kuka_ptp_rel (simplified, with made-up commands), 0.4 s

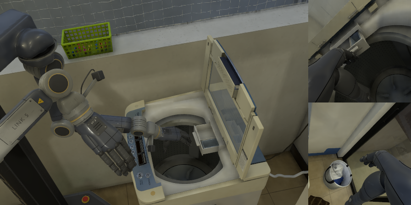R joints 0 108 -79 81 69 -98 78, 487 82 1289, 0 0 -100, 100 0 0, 96, tips 15 -12 123, 21 106 124, 4 106 125, -13 107 122, -28 104 102. L joints 88 -1 -50 75 -13 -27 15, 420 471 807, 14 15 -98, -70 -68 -20, 96, tips 15 12 123, 21 -106 124, 4 -106 125, -13 -107 122, -28 -104 102. Torso joints 725. Camera 876 -195 1929, -45 54 -71, 82 57 -8

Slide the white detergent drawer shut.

R: PTP_REL {A1 0.05, A2 -0.02, A3 0.01, A4 -0.02, A5 0.00, A6 0.04, A7 -0.05}
L: PTP_REL {A1 -10.07, A2 13.96, A3 -2.05, A4 -10.48, A5 -1.12, A6 -1.04, A7 16.74}
